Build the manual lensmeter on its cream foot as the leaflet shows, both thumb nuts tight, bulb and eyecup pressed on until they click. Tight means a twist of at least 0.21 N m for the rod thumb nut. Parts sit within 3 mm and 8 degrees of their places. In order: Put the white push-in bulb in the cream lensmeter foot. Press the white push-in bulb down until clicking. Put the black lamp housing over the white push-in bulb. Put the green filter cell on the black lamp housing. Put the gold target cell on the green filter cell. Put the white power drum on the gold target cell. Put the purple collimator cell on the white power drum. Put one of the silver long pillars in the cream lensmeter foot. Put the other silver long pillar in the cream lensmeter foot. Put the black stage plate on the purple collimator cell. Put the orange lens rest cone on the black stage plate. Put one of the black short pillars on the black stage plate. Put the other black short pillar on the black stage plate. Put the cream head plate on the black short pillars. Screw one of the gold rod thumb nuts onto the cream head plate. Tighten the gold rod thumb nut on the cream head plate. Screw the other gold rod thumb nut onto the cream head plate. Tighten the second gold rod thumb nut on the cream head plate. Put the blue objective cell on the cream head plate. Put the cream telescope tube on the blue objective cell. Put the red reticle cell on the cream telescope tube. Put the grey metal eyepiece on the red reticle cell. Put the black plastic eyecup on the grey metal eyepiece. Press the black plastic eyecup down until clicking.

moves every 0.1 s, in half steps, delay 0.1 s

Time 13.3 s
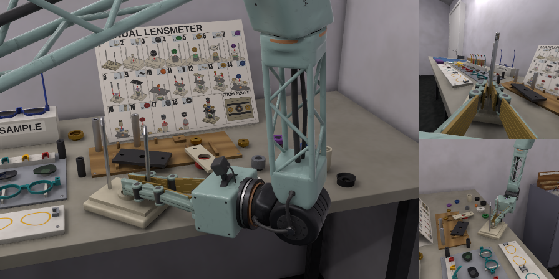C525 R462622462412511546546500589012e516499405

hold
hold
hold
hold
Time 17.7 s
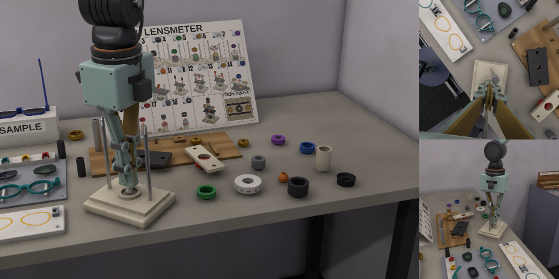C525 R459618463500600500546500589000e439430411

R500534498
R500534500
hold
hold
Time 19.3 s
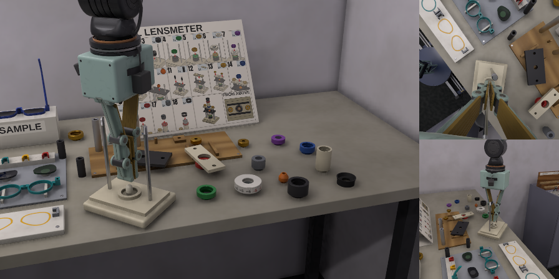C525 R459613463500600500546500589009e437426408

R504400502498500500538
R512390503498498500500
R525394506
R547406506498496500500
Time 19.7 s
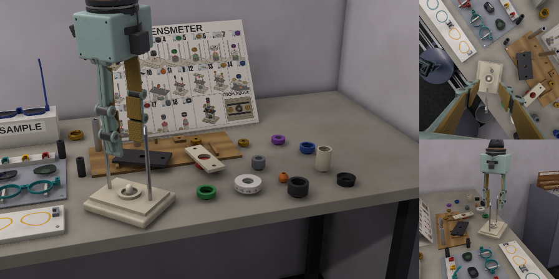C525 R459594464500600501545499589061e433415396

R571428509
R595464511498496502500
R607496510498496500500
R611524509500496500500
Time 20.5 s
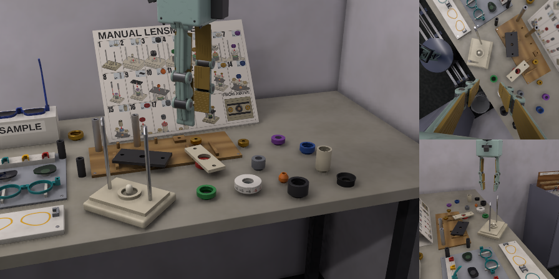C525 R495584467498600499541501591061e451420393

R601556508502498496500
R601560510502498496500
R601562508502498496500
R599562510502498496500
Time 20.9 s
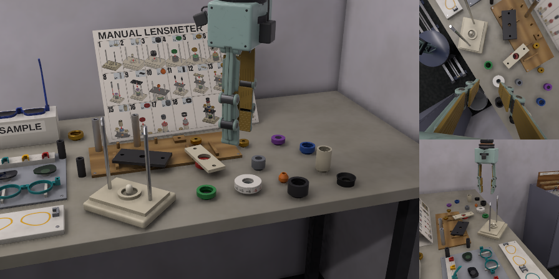C525 R516595469498600499539501592061e466432399

R599564512502498496500
R595564511
R589564509
R567560509
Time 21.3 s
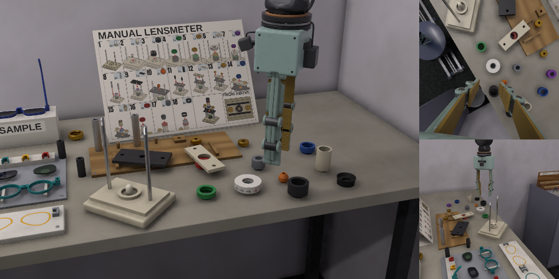C525 R536608472498600499538502592061e480447403

R543552507
R518532503
hold
R502502500
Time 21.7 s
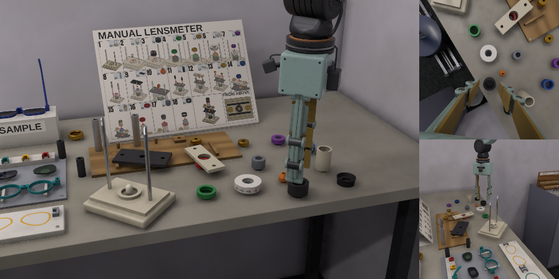C525 R545618473498600499538501592061e487456406

hold
hold
R500500500
R500508500
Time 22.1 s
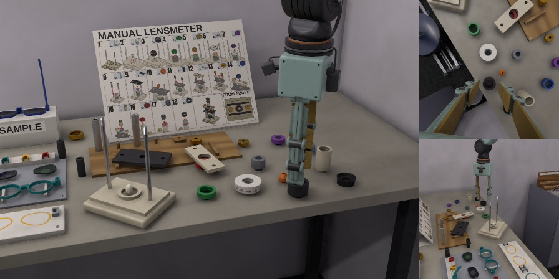C525 R546618473500600500538500592061e487456406

R500528500
R500540500
R500540500
R500526500
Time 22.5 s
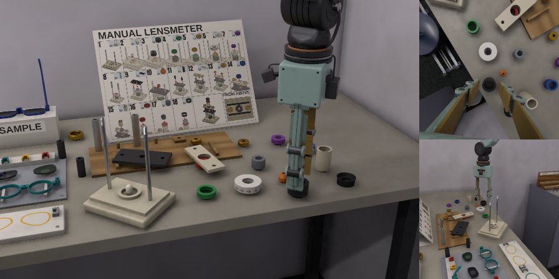C525 R546623473500600500538500592061e488459407

hold
hold
hold
hold
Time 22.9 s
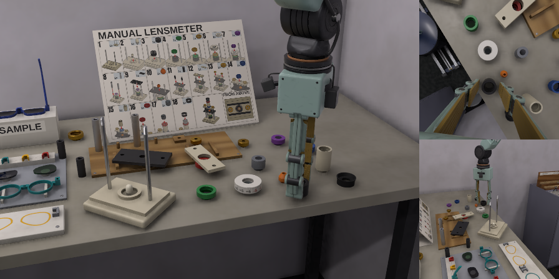C525 R546626473500600500538500592061e489461408

R500500500500500500460
R500500500500500500460
R500500500500500500460
R500500500500500500460
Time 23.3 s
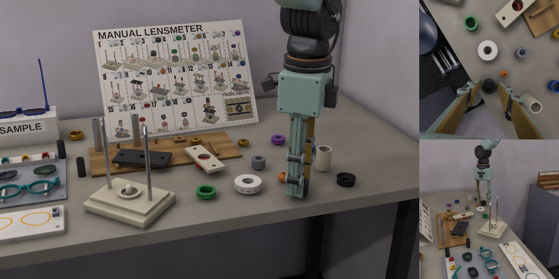C525 R546626473500600500538500592048e489461408

R500500500500500500460
R500500500500500500490
R500500500500500500490
R500500500500500500490
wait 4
R488480495500498500500
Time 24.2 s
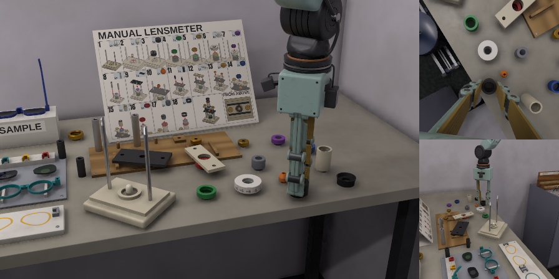C525 R546626473500600500538500592043e489461408

R471458490500496500500
R443444486500496500500
R421444486498494500500
R411444489498494500500
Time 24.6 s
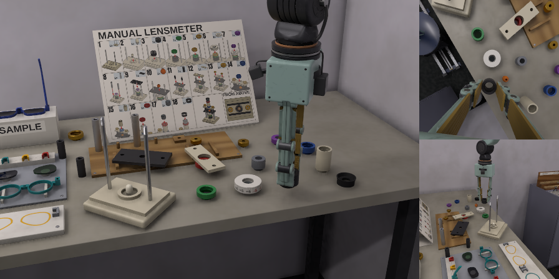C525 R537618471501600501536499593043e484453406

R411436493498494502500
R413434497496494504500
R416434498496494504500
R416432500496494504500
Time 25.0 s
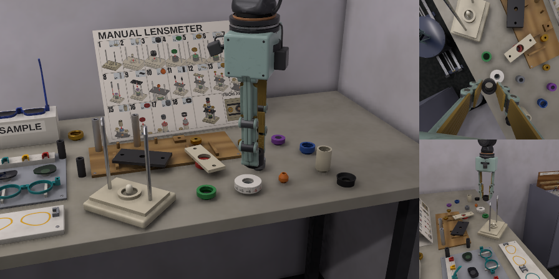C525 R519605470502600501532498595043e470437402

R416430502498494504500
R416430504498494504500
R416430506
R414434505496496502500
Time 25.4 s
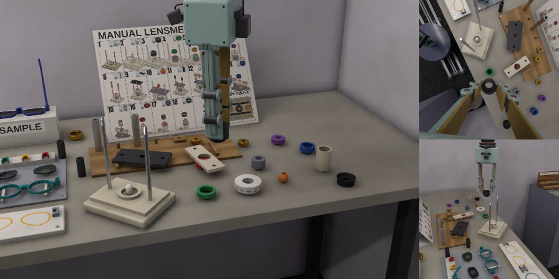C525 R501590470502600501528498596043e457425397

R412436505496494502500
R408446503498494504500
R404458499498494504500
R401486492498494504500
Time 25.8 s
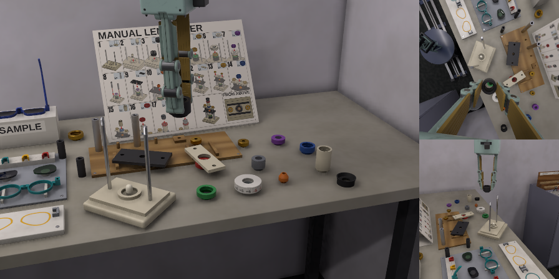C525 R482578470502600500525499597043e443416392

R403516487
R422554482498496504500
R442582478
R460600481500500504500
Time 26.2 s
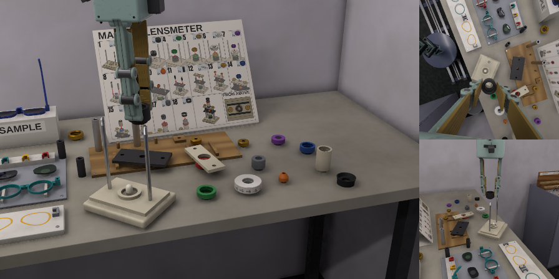C525 R464583467501600500521500598043e433412392

R473604482
R483602487
R489598491
R496582494
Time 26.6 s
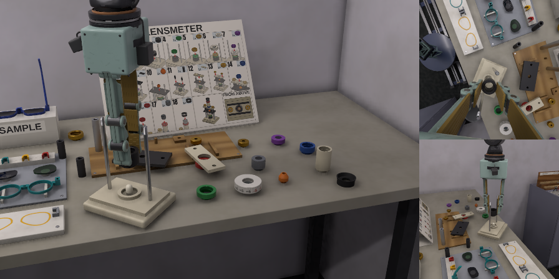C525 R459605464500600500522500598043e435421402

R498558496
R500528498
hold
hold
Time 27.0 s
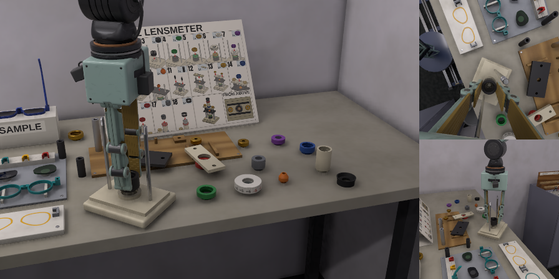C525 R459616463500600500522500598043e438428410

hold
R498504500
R498508502
R500512502
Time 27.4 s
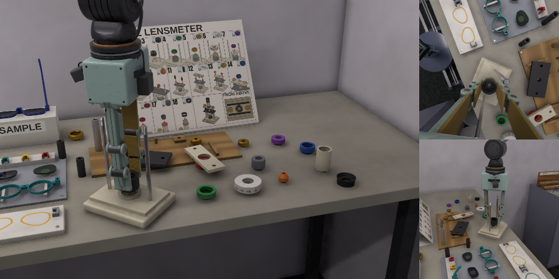C525 R458616463500600500522500598043e438428410

R500510500
R500510500
R500508500
R500506500
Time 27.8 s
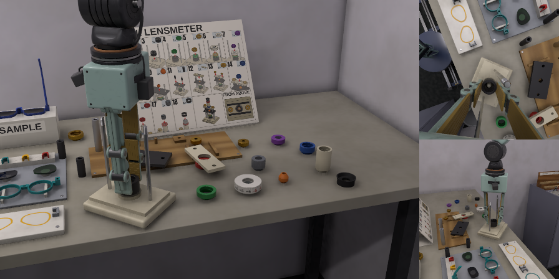C525 R458618464500600500522500598043e439430411

hold
hold
R500502500500500500516
hold
hold
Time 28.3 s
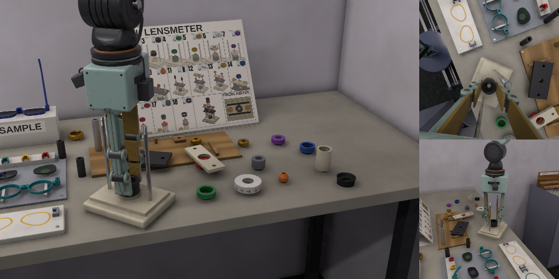C525 R458619464500600500522500598043e439430412

hold
hold
hold
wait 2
R500474500
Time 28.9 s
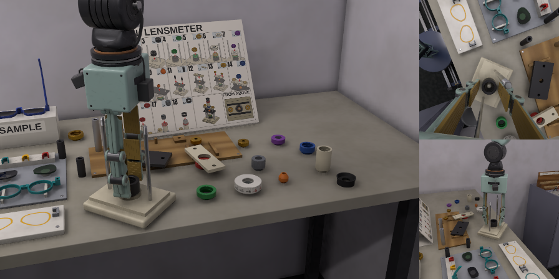C525 R458619464500600500522500598059e439430412

R500444500
R502414500
R506402502
R510396503498502500500
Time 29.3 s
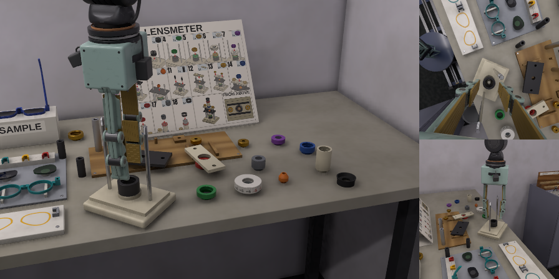C525 R459606464500600501522499598059e436424405

R517394507498504500500
R527400516498504500500
R540408523498504502500
R559442536498504502500
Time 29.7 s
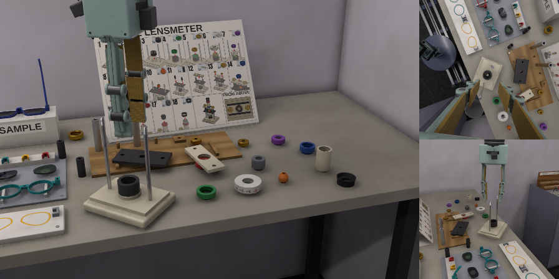C525 R463585466501600500524499597059e433413393

R574482546500504500500
R580532544
R579560530
R573582516
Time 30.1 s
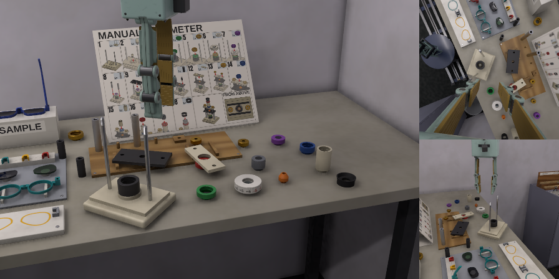C525 R477583474499600500526501597059e440416395

R567588505
R560590493
R555594490
R545598486
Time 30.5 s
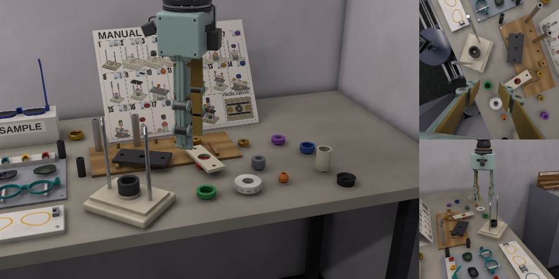C525 R491601474499600499526501597059e452428404

R535596485
R521580488
R512560493
R504532498
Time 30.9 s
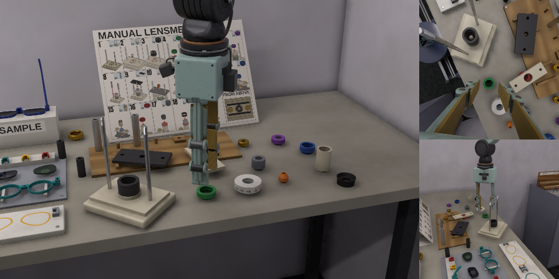C525 R497619472499600500526500597059e461440410

R502512500500500498500
hold
hold
hold
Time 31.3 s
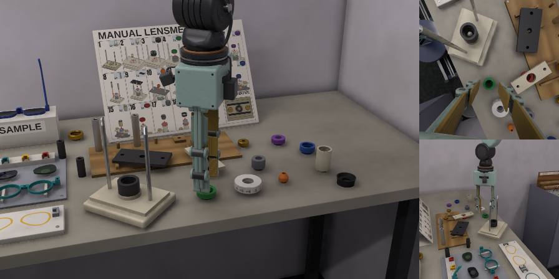C525 R497622472500600500526500597059e462442412

hold
R500512500
R500524500
R500530500
R500524500
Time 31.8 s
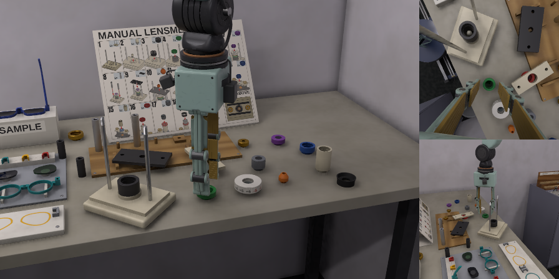C525 R497624472500600500526500597059e462444413

R500512500
hold
hold
hold
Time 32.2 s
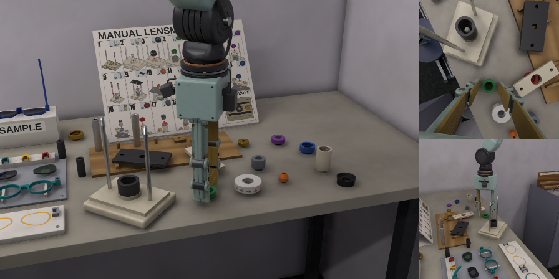C525 R497627472500600500526500597059e463446414

R500500500500500500460
R500500500500500500460
R500500500500500500460
hold
R500500500500500500460
R500500500500500500490
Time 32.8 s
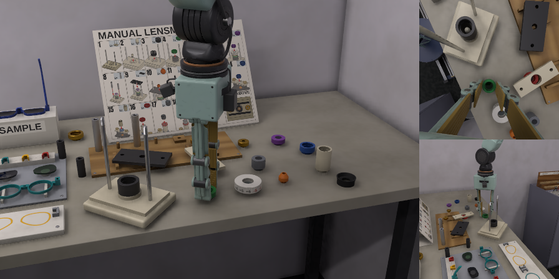C525 R497627472500600500526500597041e463446414

R500500500500500500490
R500500500500500500490
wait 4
R498474502
R490448507
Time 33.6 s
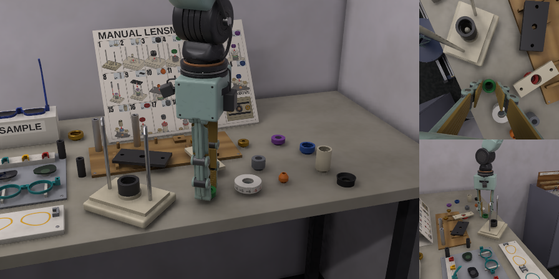C525 R497627472500600500526500597040e463446414

R469430520
R446434532500498500500
R426440534
R416446525498498500500
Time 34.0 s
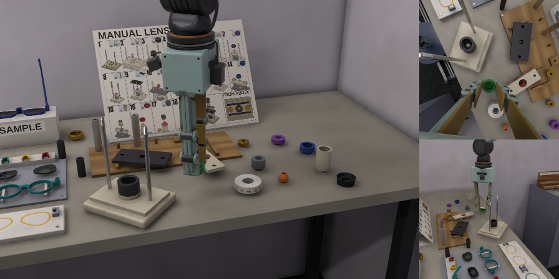C525 R489614477501600500525499597040e456438411

R411454513
R406460499498496502500
R408466475
R414478456500496504500
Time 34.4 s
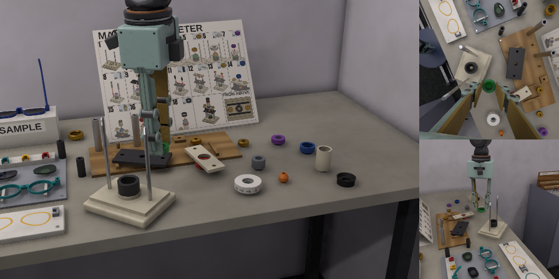C525 R470604478502600500523499597040e442429409

R437502437
R460526429498498504500
R484544445
R496544470
